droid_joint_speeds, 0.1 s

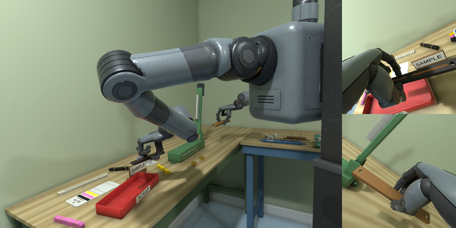R joints 47 43 -42 71 69 -32 -9, 784 -201 149, 30 18 -94, 80 48 35, 20, tips 16 26 124, 25 63 125, 6 63 124, -14 43 57. L joints -3 88 -45 138 5 -88 128, 416 389 111, 15 16 -97, -53 -82 -22, 5, tips 17 -30 107, 25 -58 109, 6 -45 64, -13 -42 57. Torso joints 664. Camera -396 584 392, 93 -35 -13, -36 -93 -5

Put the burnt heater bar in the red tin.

[0.02, 0.01, 0.00, 0.00, 0.01, -0.02, 0.00, 0.94, 0.000, 0.000, 0.000, 0.000, 0.000, 0.000, 0.000, 0.000, 0.000, 0.000, 0.000, 0.000, -0.50, 1.25, 0.03, 0.00, 0.49, 1.40, 0.74, 1.00, 0.000, 0.000, 0.000, 0.000, 0.000, 0.000, 0.000, 0.000, 0.000, 0.000, 0.000, 0.000, -0.013]
